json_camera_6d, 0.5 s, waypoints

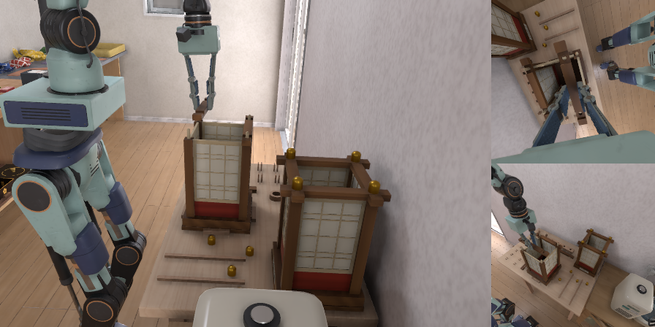R -108 -159 993, 2 93 36, -100 0 6, 21. Base. Camera 601, 4 -91 -41
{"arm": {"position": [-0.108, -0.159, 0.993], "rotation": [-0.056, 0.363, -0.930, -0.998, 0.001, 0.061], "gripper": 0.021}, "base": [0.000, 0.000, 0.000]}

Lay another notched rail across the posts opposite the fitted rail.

{"arm": {"position": [-0.134, -0.147, 0.999], "rotation": [-0.055, 0.352, -0.934, -0.998, -0.013, 0.054], "gripper": 0.009}, "base": [0.000, 0.000, 0.000]}
